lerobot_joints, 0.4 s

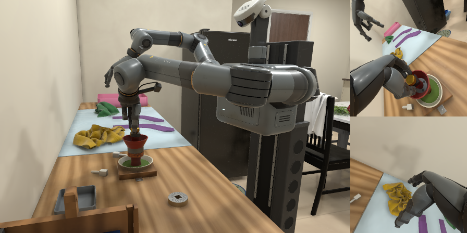R joints 50 134 -43 114 -76 61 -140, 448 -423 1088, -1 0 -100, 87 -49 -1, 96, tips 17 -13 122, 29 106 123, 6 107 125, -13 40 67. L joints 87 36 -67 93 116 -65 -38, 500 -117 968, 0 -1 -100, 32 95 -1, 34, tips 17 -21 123, 26 -72 124, 6 -72 125, -13 -40 66. Torso joints 569. Base. Camera 805 707 1204, -48 -85 -22, -87 49 1
{"right_j1.pos": 50.1, "right_j2.pos": 134.3, "right_j3.pos": -42.9, "right_j4.pos": 113.9, "right_j5.pos": -75.7, "right_j6.pos": 61.4, "right_j7.pos": -139.8, "right_grip.pos": 100, "right_thumb_x.pos": 16.8, "right_thumb_y.pos": -12.9, "right_thumb_z.pos": 121.9, "right_index_x.pos": 29.1, "right_index_y.pos": 106.0, "right_index_z.pos": 123.5, "right_middle_x.pos": 5.6, "right_middle_y.pos": 107.0, "right_middle_z.pos": 124.6, "right_ring_x.pos": -13.1, "right_ring_y.pos": 40.0, "right_ring_z.pos": 66.7, "left_j1.pos": 87.2, "left_j2.pos": 36.0, "left_j3.pos": -66.9, "left_j4.pos": 92.8, "left_j5.pos": 115.5, "left_j6.pos": -65.1, "left_j7.pos": -38.5, "left_grip.pos": 36, "left_thumb_x.pos": 16.9, "left_thumb_y.pos": -21.2, "left_thumb_z.pos": 123.5, "left_index_x.pos": 25.8, "left_index_y.pos": -71.8, "left_index_z.pos": 124.3, "left_middle_x.pos": 5.6, "left_middle_y.pos": -72.2, "left_middle_z.pos": 124.8, "left_ring_x.pos": -13.1, "left_ring_y.pos": -40.2, "left_ring_z.pos": 66.4, "t1.pos": 569.1, "forward.pos": 0.0, "left.pos": 0.0, "turn_left.pos": 0.0}

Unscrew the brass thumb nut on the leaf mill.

{"right_j1.pos": 50.1, "right_j2.pos": 134.4, "right_j3.pos": -42.8, "right_j4.pos": 114.0, "right_j5.pos": -75.7, "right_j6.pos": 61.4, "right_j7.pos": -139.7, "right_grip.pos": 100, "right_thumb_x.pos": 16.8, "right_thumb_y.pos": -12.7, "right_thumb_z.pos": 121.9, "right_index_x.pos": 29.1, "right_index_y.pos": 105.9, "right_index_z.pos": 123.5, "right_middle_x.pos": 5.6, "right_middle_y.pos": 107.0, "right_middle_z.pos": 124.6, "right_ring_x.pos": -12.9, "right_ring_y.pos": 40.0, "right_ring_z.pos": 66.4, "left_j1.pos": 89.0, "left_j2.pos": 17.5, "left_j3.pos": -60.1, "left_j4.pos": 65.4, "left_j5.pos": 121.9, "left_j6.pos": -98.0, "left_j7.pos": -83.2, "left_grip.pos": 25, "left_thumb_x.pos": 16.9, "left_thumb_y.pos": -30.5, "left_thumb_z.pos": 123.5, "left_index_x.pos": 25.8, "left_index_y.pos": -73.0, "left_index_z.pos": 124.3, "left_middle_x.pos": 5.6, "left_middle_y.pos": -66.9, "left_middle_z.pos": 124.8, "left_ring_x.pos": -13.2, "left_ring_y.pos": -40.1, "left_ring_z.pos": 66.5, "t1.pos": 569.1, "forward.pos": 0.1, "left.pos": 0.0, "turn_left.pos": 0.0}
